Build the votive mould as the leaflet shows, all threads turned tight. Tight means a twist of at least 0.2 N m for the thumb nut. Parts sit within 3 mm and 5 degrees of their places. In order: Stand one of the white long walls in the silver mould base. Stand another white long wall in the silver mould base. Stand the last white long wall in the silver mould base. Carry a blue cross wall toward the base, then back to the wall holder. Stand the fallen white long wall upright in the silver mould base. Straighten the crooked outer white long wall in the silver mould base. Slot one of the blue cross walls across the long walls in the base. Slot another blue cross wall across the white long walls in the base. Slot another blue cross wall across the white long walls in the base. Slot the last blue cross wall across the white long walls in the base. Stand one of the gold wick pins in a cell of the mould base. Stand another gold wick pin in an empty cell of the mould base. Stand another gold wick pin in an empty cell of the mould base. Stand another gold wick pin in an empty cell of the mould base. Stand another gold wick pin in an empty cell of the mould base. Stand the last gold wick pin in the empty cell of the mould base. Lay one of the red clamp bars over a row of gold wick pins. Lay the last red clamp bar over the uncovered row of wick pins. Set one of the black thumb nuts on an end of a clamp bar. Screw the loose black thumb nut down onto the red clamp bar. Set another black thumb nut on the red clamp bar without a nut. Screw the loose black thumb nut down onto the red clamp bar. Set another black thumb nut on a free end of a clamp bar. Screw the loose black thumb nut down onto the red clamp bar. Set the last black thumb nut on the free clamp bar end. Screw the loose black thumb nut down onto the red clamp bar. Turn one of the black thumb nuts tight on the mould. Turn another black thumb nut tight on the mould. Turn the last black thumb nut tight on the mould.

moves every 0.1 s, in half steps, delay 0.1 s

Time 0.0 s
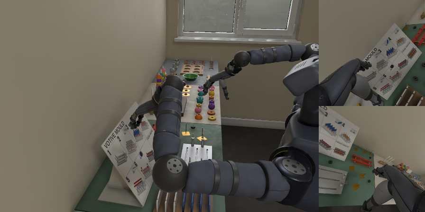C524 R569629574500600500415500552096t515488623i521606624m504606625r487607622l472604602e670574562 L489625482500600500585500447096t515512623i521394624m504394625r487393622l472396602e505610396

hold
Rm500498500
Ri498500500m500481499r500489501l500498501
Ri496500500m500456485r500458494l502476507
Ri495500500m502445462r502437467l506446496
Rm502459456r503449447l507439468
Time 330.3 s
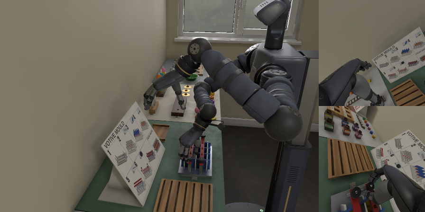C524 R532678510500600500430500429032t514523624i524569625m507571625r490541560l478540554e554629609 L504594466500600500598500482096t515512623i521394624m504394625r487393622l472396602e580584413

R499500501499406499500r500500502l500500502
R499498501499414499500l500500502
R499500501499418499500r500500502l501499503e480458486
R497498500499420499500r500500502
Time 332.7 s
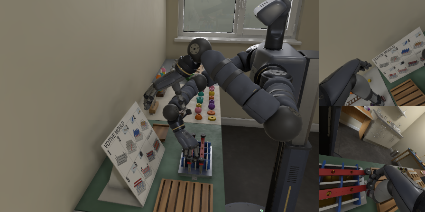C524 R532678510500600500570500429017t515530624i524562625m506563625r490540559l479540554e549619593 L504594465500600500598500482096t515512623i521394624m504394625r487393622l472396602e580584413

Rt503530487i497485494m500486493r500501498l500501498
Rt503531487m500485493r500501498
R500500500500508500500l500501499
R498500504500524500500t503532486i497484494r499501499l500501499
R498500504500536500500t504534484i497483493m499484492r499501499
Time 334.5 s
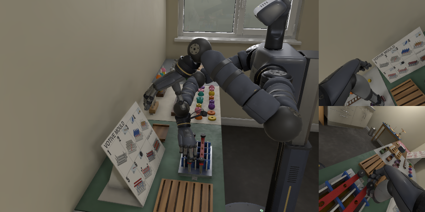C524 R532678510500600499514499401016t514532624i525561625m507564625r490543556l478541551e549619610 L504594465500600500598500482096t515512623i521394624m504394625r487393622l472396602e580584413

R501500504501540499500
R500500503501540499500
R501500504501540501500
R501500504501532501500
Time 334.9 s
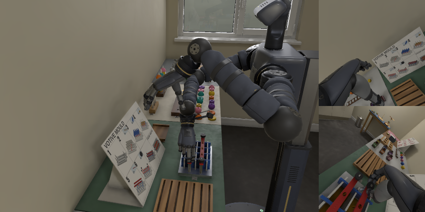C524 R532678510500600499486499401016t514532624i524562625m507564625r490543556l478541551e549619613 L504594465500600500598500482096t515512623i521394624m504394625r487393622l472396602e580584413

R500500503500518500500
Rt508534484
hold
hold
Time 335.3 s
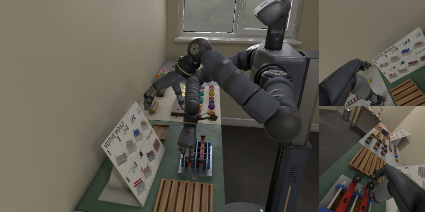C524 R532678510500600499475499403016t514532624i524562625m507564625r490543556l478541551e549620613 L504594465500600500598500482096t515512623i521394624m504394625r487393622l472396602e580584413

R500500503503516500500
R501500504503532500500
R501500504500540500500
R501500504500540500500
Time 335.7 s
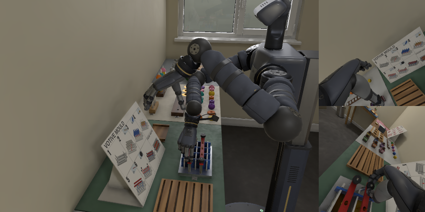C524 R532678510500600499462499408016t514532624i524562625m507564625r490543556l478541551e551622613 L504594465500600500598500482096t515512623i521394624m504394625r487393622l472396602e580584413

R501500504501542499500
R501500504503540500500t509533485
R501500504501526501500
hold
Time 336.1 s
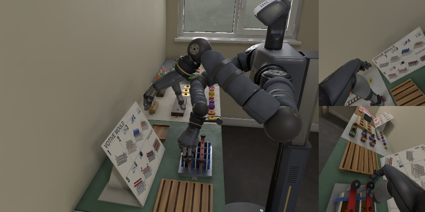C524 R533678510500600499438499422016t513532623i524562625m507564625r490543556l478541551e553627611 L504594465500600500598500482096t515512623i521394624m504394625r487393622l472396602e580584413

hold
R501500504501516499500e500502492
R501500504501534499500t510534484i496480491
R503500503503540500500
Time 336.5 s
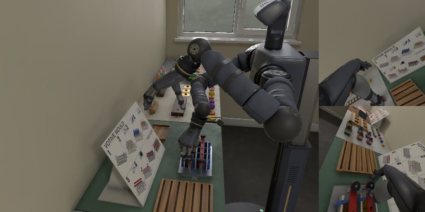C524 R533678510500600499431499428016t513532623i524562625m507564625r490543556l478541551e553629609 L504594465500600500598500482096t515512623i521394624m504394625r487393622l472396602e580584413

R503500503503542500500
R503500503501542499500
R501500504501540499500t512534484m498480490
R501498504501526499500
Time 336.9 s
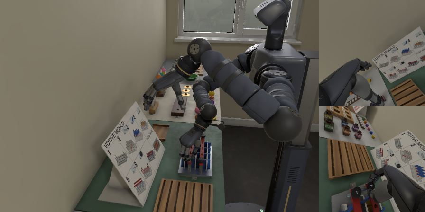C524 R533678510500600499413500450016t512532623i524561625m507565626r490543556l478541551e556633604 L504594465500600500598500482096t515512623i521394624m504394625r487393622l472396602e580584413

hold
hold
R502500506503518500500t514534484m501480490
R502500506503534500500e507508472
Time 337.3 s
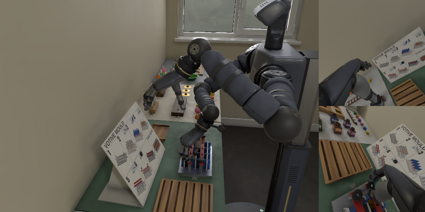C524 R533678510500600499409500457016t512532623i524561625m504564625r490543556l478541551e557634602 L504594465500600500598500482096t515512623i521394624m504394625r487393622l472396602e580584413

R502498506503542500500
R504498504501544499500
R504500504501544499500
R504498504501540499500
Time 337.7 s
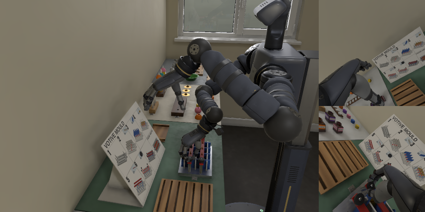C524 R533678510500600499401500485016t512532623i524561625m505565625r490543556l478541551e559637594 L504594465500600500598500482096t515512623i521394624m504394625r487393622l472396602e580584413

R504500507503526500500
R504500510503512500500t500524489i496482492m500476488
Rt493512494i498486495m500480492
hold
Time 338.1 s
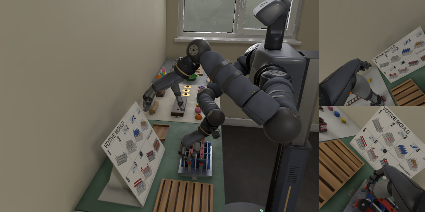C524 R531678509499600499400499500000t528552616i521557623m509561624r490543556l478541551e560638591 L503595465500600500598500482096t515512623i521394624m504394625r487393622l472396602e580584413

R515498511t494511494m496483492
R515494511t493505498i498490496m498487494r500499502l500500501
R514488509t491490505i499498499m499496498r500498506l500499503
R514480509t491479508i500504501m498501500l501498507
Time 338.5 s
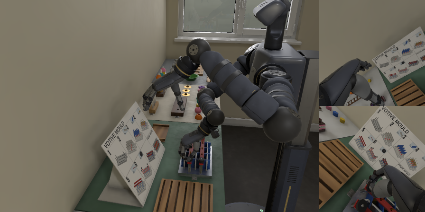C524 R531678509499600499400499500000t529553617i523558624m508561626r490542557l478541552e560637591 L503595465500600500598500482096t515512623i521394624m504394625r487393622l472396602e580584413

R514474509t490477508i501505501m499502500e492488500
R512478508t487469506i500510501m499507499r500500502
R505484503501498499500t491487502i500504500m499502499r500500502l500500502
R499490499501490499500t495493500i500506500m499506500r500500502
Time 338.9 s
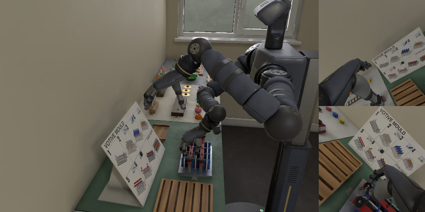C524 R533673510500600499400500500026t518526625i524566626m507567625r490541562l479539558e559636591 L504594466500600500598500482096t515512623i521394624m504394625r487393622l472396602e580584413

R497494497500478500500t499500499m500503500r500500502
R504492499500458500500r500500502
R510490502500440500500
R513492502500428500500e478474560
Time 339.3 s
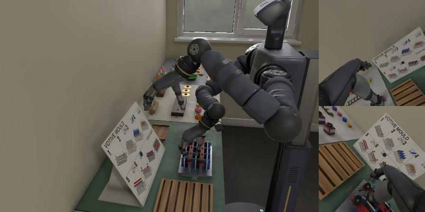C524 R534671510500600500403500477031t515524624i524570626m506570625r490541565l478539559e556633598 L504594465500600500598500482096t515512623i521394624m504394625r487393622l472396602e580584413

R514498498500424500500e478470560
R516500497500422500500e481470554
R517502495499420499500e483468547
R517500498499420499500
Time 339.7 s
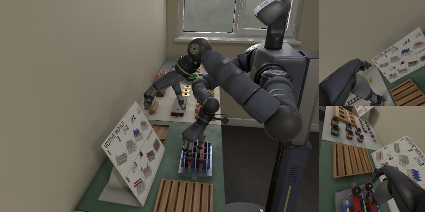C524 R537671509500600500429500429032t515524624i524570626m506570625r490541565l478540559e552627609 L504594465500600500598500482096t515512623i521394624m504394625r487393622l472396602e580584413

R516500499499420499500
R516504499499420499500
R516504497499420499500
R514504495500420500500
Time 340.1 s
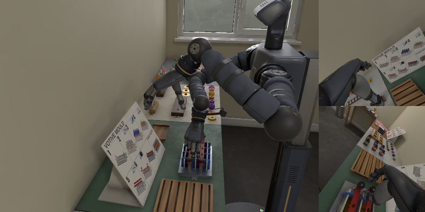C524 R540671509500600500481500402032t515523624i524570626m506570625r490541565l478540559e549619612 L504594466500600500598500482096t515512623i521394624m504394625r487393622l472396602e580584413

R514506495500420500500
R516506497499420499500
R514508498499422499500
R511510498500424500500
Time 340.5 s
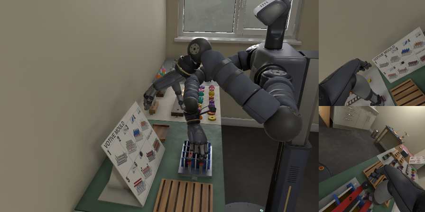C524 R543672508500600500538500407032t515523624i524570626m506570625r490541565l478540559e548618605 L504594465500600500598500482096t515512623i521394624m504394625r487393622l472396602e580584413

R507512499500432500500
R504520499500458500500
R500528500500484500500
R501520501
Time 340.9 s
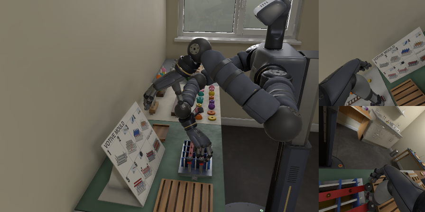C524 R545676508500600500570500429032t515523624i524570626m506570625r490541565l478540559e549620596 L504594465500600500598500482096t515512623i521394624m504394625r487393622l472396602e580584413

hold
hold
hold
Rt500504500i500495500m500496500
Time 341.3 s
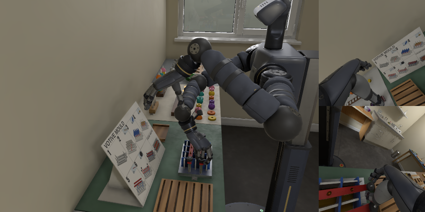C524 R545678508500600500570500429032t515523624i524570626m506570625r490541565l478540559e549621596 L504594465500600500598500482096t515512623i521394624m504394625r487393622l472396602e580584413

Rt500505500i500494500m500495500
R499500501i500494500m500495500
Rt500504500i500494500m500495500
Rt500498500i500494500m500495500
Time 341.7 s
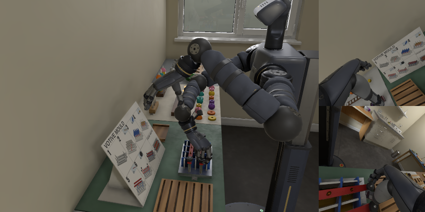C524 R544678508500600500570500429022t515528624i524564626m506565625r490541565l478540559e549621596 L504594465500600500598500482096t515512623i521394624m504394625r487393622l472396602e580584413

Rt500499500i500498499m500499500
R500500500t501514496i498493497m500494497r500500499l501500499
Rt503529490i497486494m499488494r500500497l501500497
R499500501499502501500t504536484i497481492m499483491
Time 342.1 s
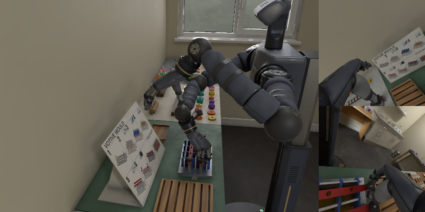C524 R544678508500600500570500429018t515529624i524562625m506563625r490541564l479540558e549621596 L504594465500600500598500482096t515512623i521394624m504394625r487393622l472396602e580584413

R499498501499516501500t504534485m499484492r500500497
R498498504500530500500t503534485i496480492m500483492r500500497l500500498
R498498504500538500500l500500498
R498500504500540500500t505533485m499483492r500500497l500501498
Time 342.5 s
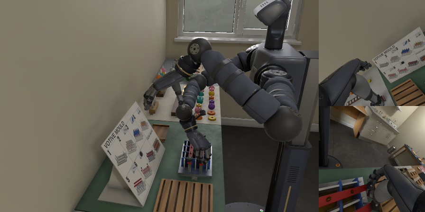C524 R544678508500600500556500417017t514531624i523562625m507563625r490540561l479540555e549621601 L504594465500600500598500482096t515512623i521394624m504394625r487393622l472396602e580584413

R498500504500540500500e505510533
R498500504500540500500r500501497l500501498
R498500504500542500500e506510527
R498500504501542501500
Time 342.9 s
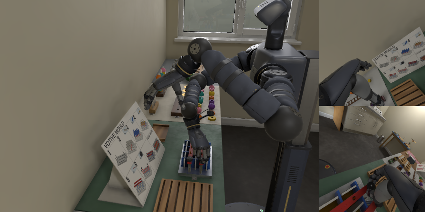C524 R545678508500600500530499405016t514531623i523562625m505563625r490541558l478541553e550623608 L504594465500600500598500482096t515512623i521394624m504394625r487393622l472396602e580584413

R498498504501540501500r500501499l500501498
R498498504500540500500
R498500504500542500500
R500500503500538500500r499501499
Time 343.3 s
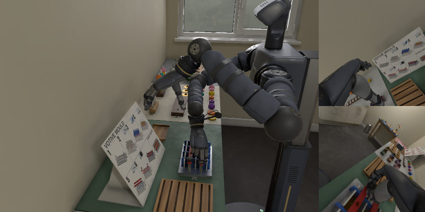C524 R545678508500600499501499400016t514531623i523562625m505563625r490542557l478542551e552625611 L504594465500600500598500482096t515512623i521394624m504394625r487393622l472396602e580584413

R500498503501524501500
R498498504501510501500
hold
hold
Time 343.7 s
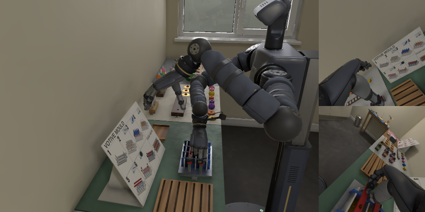C524 R545678508500600499490499401016t514531623i523562625m505563625r490543556l478542551e552626612 L504594465500600500598500482096t515512623i521394624m504394625r487393622l472396602e580584413

R498500504500516500500
R500500503500532500500
R501498504501540501500
R501498504501542501500
